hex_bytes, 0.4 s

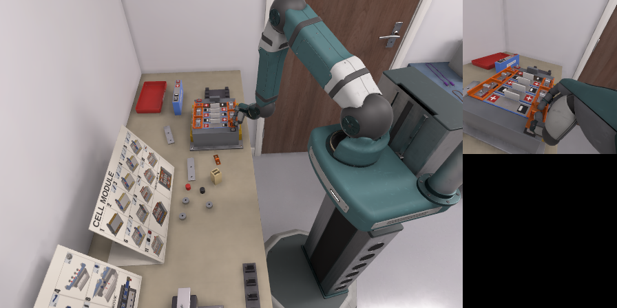R 1 824 941, -51 86 1, 1 0 100, 0, tips 18 36 106, 18 57 108, 6 44 64. Base. Camera 936, -1 74 67, 100 1 0

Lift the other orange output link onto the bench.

84E80177B800800800FFF8008008008008008008007F981D800800800
